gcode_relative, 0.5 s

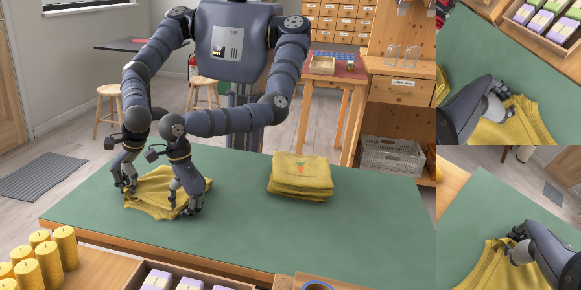R 627 -36 22, 0 38 -92, 0 -92 -38, 1, tips 16 46 118, 20 60 123, 4 63 123, -13 66 122, -28 67 109. L 627 118 22, 0 -38 -92, -1 -92 38, 20, tips 16 -33 123, 21 -66 125, 4 -69 125, -13 -66 122, -28 -68 110. Base. Camera 1295 556 583, -81 -40 -43, -45 89 3

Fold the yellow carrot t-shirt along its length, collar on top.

T1 G91 G1 X0.6 Y4.3 Z-2.1 A0.0 B0.0 C0.0 S0.0
T1 M100 (thumb) -1.9 -8.5 6.3
T1 M100 (index) 0.1 1.4 2.2
T1 M100 (middle) -0.1 -2.4 1.5
T1 M100 (ring) 0.0 -5.0 0.0
T1 M100 (little) -0.1 -5.3 -0.1
T2 G91 G1 X0.0 Y-3.7 Z-1.9 A0.0 B0.0 C0.0 S0.4
T2 M100 (thumb) 2.3 -22.3 -9.3
T2 M100 (index) -0.3 15.2 -4.5
T2 M100 (middle) 0.0 10.2 -1.5
T2 M100 (ring) 0.0 4.0 0.0
T2 M100 (little) -0.1 3.9 0.0
